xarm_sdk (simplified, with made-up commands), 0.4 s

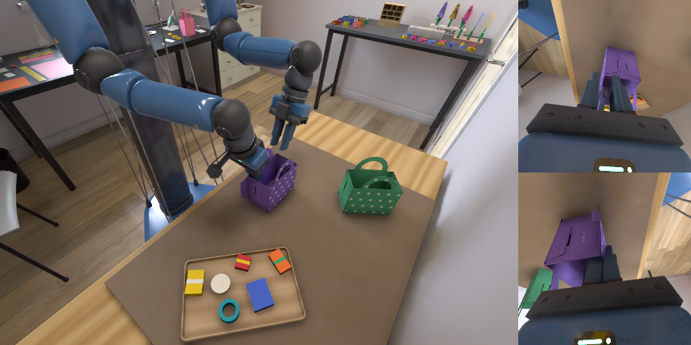R 467 -21 87, 0 34 -94, -100 1 0, 6. L 468 78 138, -1 -34 -94, 100 0 -1, 22. Base. Camera 768 -385 552, -45 56 -69, 77 64 2
right.set_servo_cartesian([467.0, -20.8, 86.8, -179.9, 20.2, -90.3])
right.set_gripper_position(50)
left.set_servo_cartesian([468.1, 78.2, 138.1, -179.7, 20.1, 89.9])
left.set_gripper_position(202)
base.move(0.0, 0.0, 0.0)

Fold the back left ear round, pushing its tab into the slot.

right.set_servo_cartesian([466.5, -21.1, 83.6, -180.3, 20.1, -90.4])
right.set_gripper_position(55)
left.set_servo_cartesian([468.2, 54.7, 126.6, -180.0, 20.0, 89.3])
left.set_gripper_position(148)
base.move(0.1, -0.1, 0.0)
